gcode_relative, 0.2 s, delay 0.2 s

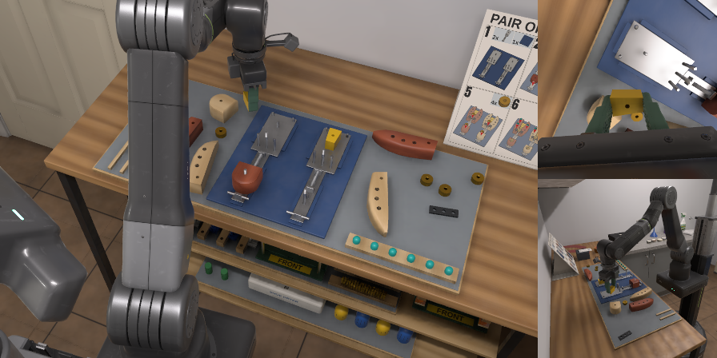R 618 23 96, 0 0 -100, -87 -49 0, 39. Base. Camera -282 -285 993, 60 18 -78, 28 -96 0

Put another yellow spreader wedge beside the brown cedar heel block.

G91 G1 X-1.6 Y-22.3 Z-9.1 A0.0 B-0.4 C-12.2 S28.9
